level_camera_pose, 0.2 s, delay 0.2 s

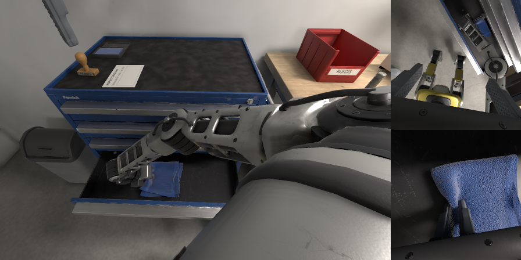R -196 660 331, 23 91 34, 97 -26 2, 10. L -185 62 159, 0 100 0, 73 0 68, 110. Camera 1259, 0 74 67, 100 0 0
R451665333523591534597474502010 L454515290500600500573500568110

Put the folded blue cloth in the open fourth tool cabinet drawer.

R451665333524591534597474503030
